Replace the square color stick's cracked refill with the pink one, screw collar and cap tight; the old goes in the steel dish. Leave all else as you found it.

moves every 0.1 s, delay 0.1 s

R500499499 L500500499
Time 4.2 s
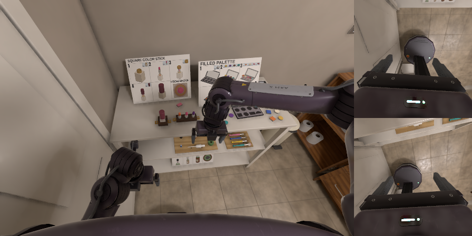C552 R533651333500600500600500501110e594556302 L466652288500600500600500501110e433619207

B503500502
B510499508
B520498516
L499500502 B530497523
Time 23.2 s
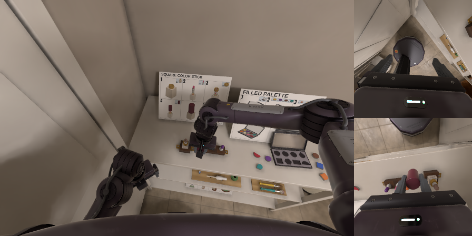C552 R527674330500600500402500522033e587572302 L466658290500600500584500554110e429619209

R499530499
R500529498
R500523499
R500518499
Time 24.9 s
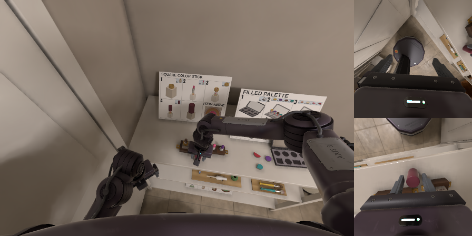C552 R527689330500600500403500524048e583578301 L466657289500600500584500554110e429619208

R499465500500502500500
R497465503500505500500
R490467511500514500500
R484471519500525500496e485491509
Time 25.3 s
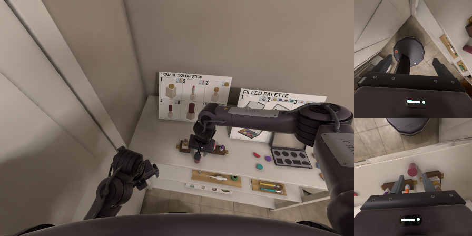C552 R527676331500600500404500527048e586573302 L466657289500600500584500554110e429619209

R477481527500535500500e473498511
R473493531500541500494e464505511
R475500528499542500500
R480503523500540500500
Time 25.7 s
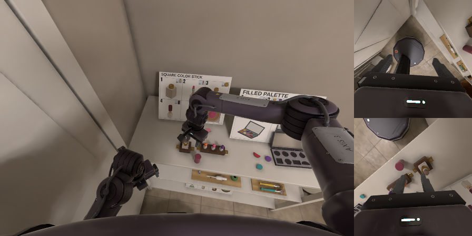C552 R516668344500600500435500576042e572573307 L466658289500600500584500554110e429619208

R489509512501535500500
R497513503501531500500
R501513500500531500500
R500513499500534500500
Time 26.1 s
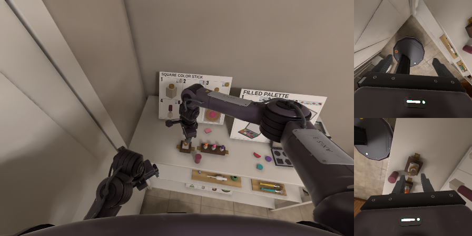C553 R512672349500600500482500598042e566579306 L467658289500600500584500554110e429619208

R500516499501539500500
R500518499501544500500
R500516499500543500500
R500514499500537501500
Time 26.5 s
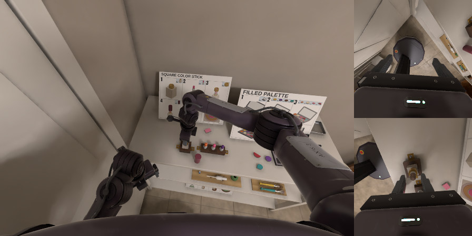C553 R512679349500600500535500594042e564584304 L466658289500600500584500554110e429619208

R501511499500528501500
R501508499500520500500
R500507499501510500500
R500506499501503500500
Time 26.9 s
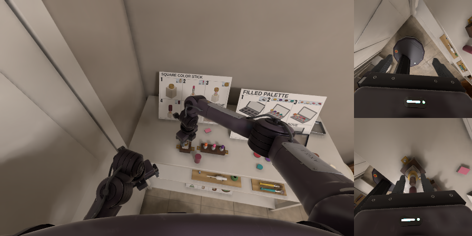C552 R512684349500600500573500568042e562589301 L466658289500600500584500554110e429619208

R501504498
hold
hold
hold
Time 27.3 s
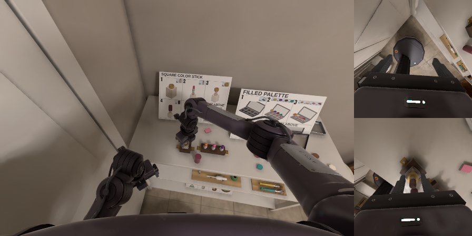C553 R512686349500600500575500566042e562590301 L466658289500600500584500554110e429619208

R500499499500500500460
R500499499500496500460
R500499499500478500460
R500499499500458500500
R500499499500450500472e495486508
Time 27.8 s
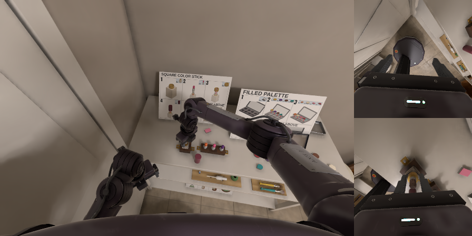C552 R512687349500600500557500582028e562588302 L466658289500600500584500554110e429619208

R500499499500449500500
R500499499500449500500
R500499499500448500500
R500499499501448500500
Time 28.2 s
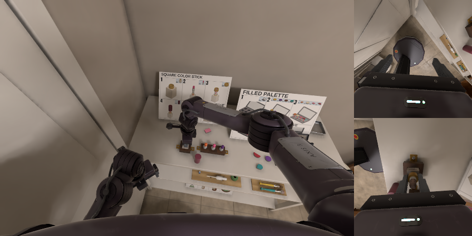C552 R512687349500600500482500598027e560583305 L466658289500600500584500554110e429619208

R500499498501449500500
R500499498500449500500
R500499498500448500500
R500499498500448500500e492485506
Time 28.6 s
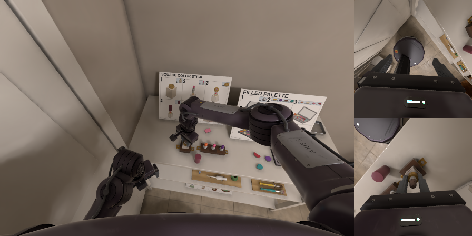C553 R512686349500600500417500556027e559578307 L466658289500600500584500554110e429619208

R500499498500449500500
R500499498500449500500
R500499498500449500500
R500499498500449500500
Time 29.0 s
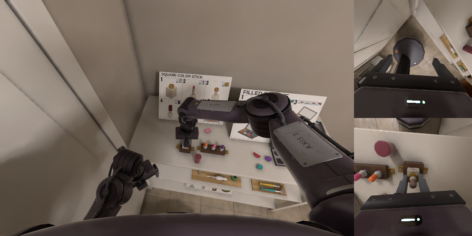C553 R512686349500600500402500480027e556571309 L466658289500600500584500554110e429619208

R501499498500449500500e493492502
R501499498500448500500e496496501
R501499499500448500500e498500500
R501499499499449500500e498502499
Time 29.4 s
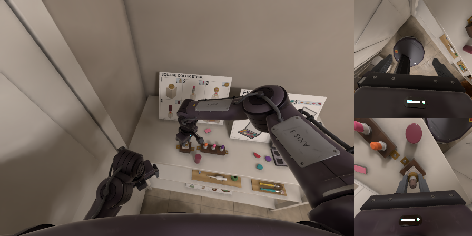C553 R512686349500600501437501422027e555568310 L466658289500600500584500554110e429619208

R501499499499449500500e498502499
R500499499500449500500e499501499
R501499499500452500511e499499499
R501499499500470500500
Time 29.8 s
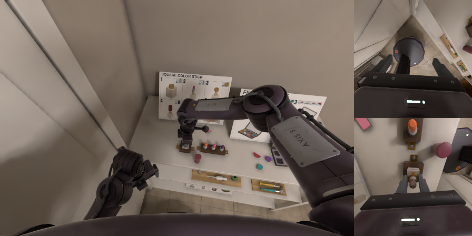C553 R512686349500600500520500402027e555568310 L466658289500600500584500554110e429619208

hold
hold
hold
hold
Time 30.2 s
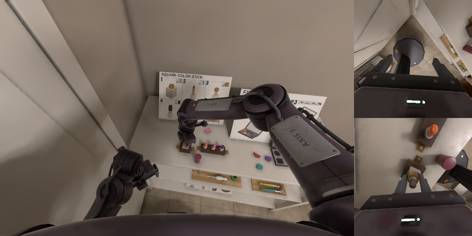C553 R512686349500600500537500407038e554568310 L466658289500600500584500554110e429619208

R500499499500503500500
R500499499500522501500
R500499499500542501500
R501499499500550500500
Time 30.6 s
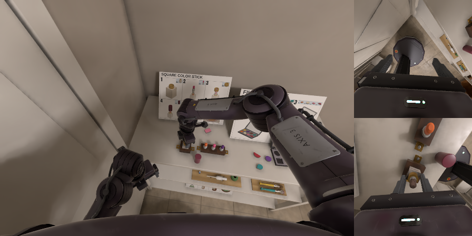C553 R512686349500600500523500403038e555569310 L466658289500600500584500554110e429619208

R501499498500551500500
R501500498500551500500
R501500499500551500500
R500499499500551500500
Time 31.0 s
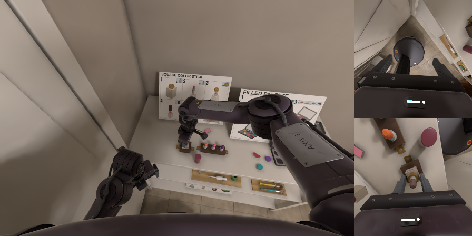C553 R512686349500600500448500415038e559575308 L466658289500600500584500554110e429619208

R500499499500551500500
R500499499500551500500
R501499499500552500500
R501499499500552500500
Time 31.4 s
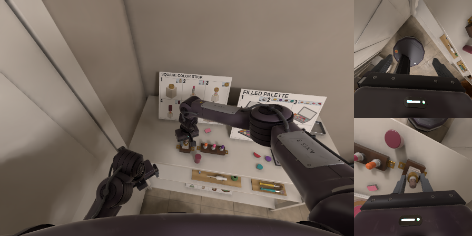C553 R512686349500600500403500477038e560581306 L466658289500600500584500554110e429619208

R500500499500551500500
R500500498500551500500
R500499498500551500500
R501499499500551500500
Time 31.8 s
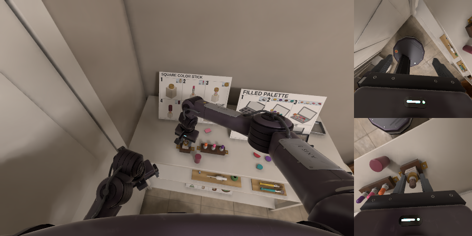C553 R512686349500600500416500554038e561586303 L466658289500600500584500554110e429619208

R501499499500551500500
R501500499500552500500
R500500499500552500500
R499499498500551500500
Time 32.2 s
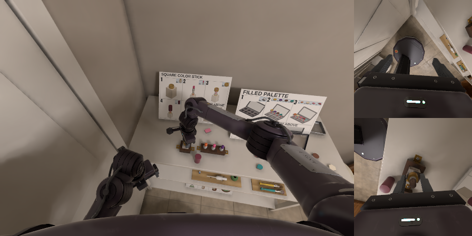C552 R512686349500600500489500599038e562592299 L466658289500600500584500554110e429619208

R500499498500551500500
R500499499500551500500
R500499499500548500500
R501499499500529500500
